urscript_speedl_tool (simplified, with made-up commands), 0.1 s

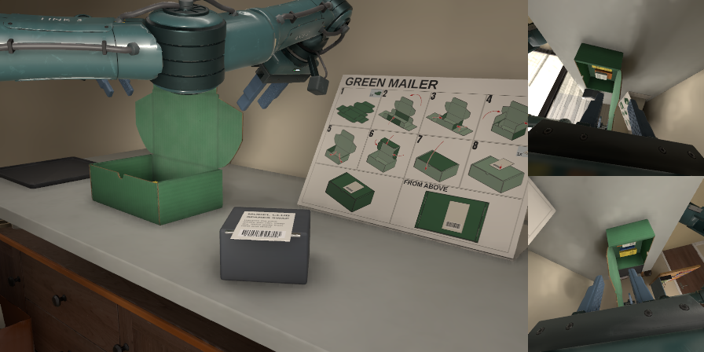R -16 75 898, -54 70 47, -67 -1 -75, 44. L -348 76 1212, 52 69 -50, 69 0 72, 43. Base. Camera 1159, 0 23 97, 100 0 0

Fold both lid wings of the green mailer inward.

right: speedl(in_tool([0.001, -0.018, 0.078, 0.00, 0.00, 0.00]), a=5)
right: rq_move(153)
left: speedl(in_tool([-0.001, 0.014, 0.078, 0.00, 0.00, 0.00]), a=5)
left: rq_move(155)
set_base([0.000, 0.000, 0.00])
